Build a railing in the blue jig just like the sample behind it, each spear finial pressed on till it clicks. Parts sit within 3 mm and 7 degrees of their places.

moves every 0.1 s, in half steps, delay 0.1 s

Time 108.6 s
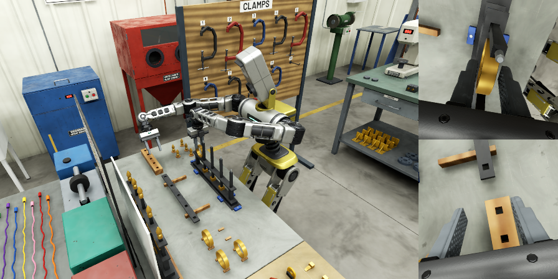C532 R413719571531579447414500449055e464671623 L478709570500600500586500551038e526649516

L458460465
L447470442
L445480425
L453492409
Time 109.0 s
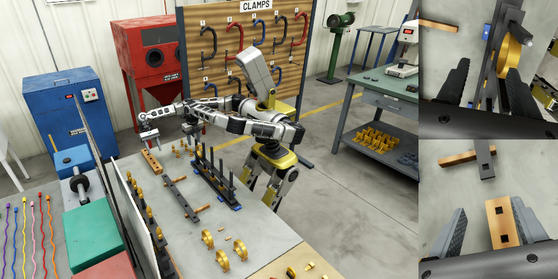C532 R413719571531579447414500449055e464671623 L470700562500600500586500551045e526647516

L466504403
L484514399
L498520401
L509524402500502500500
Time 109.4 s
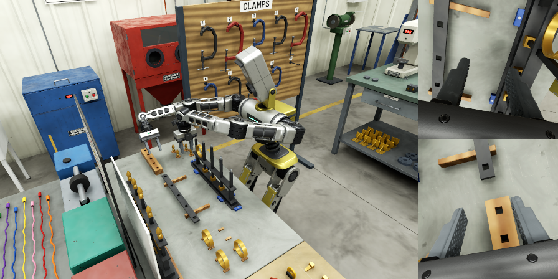C532 R413719571531579447414500449055e464671623 L463700541500600500586500551045e527649508

L517530403
L524532404
L526532404e537504430
L529532405e539508434
